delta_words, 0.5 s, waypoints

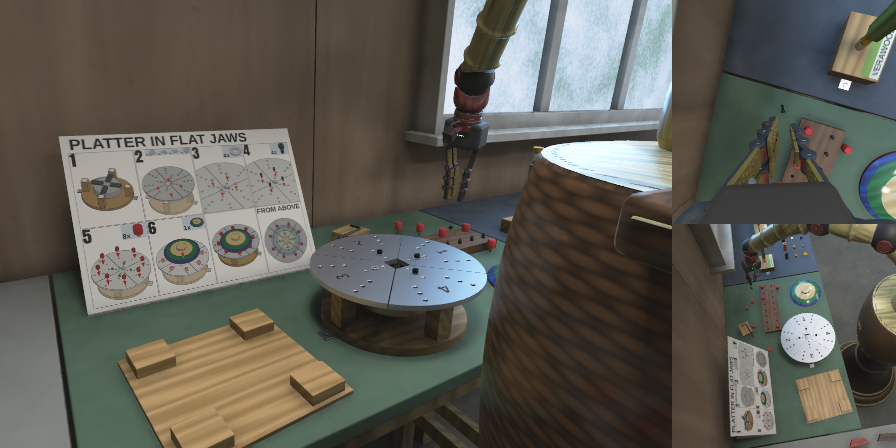R 309 272 1102, 1 98 18, 78 10 -61, 18. Camera 1202, 1 32 95, 100 -3 0

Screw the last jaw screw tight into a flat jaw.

R right 8 down 73 away 24 tipaway 2 ccw 10 tipright 2
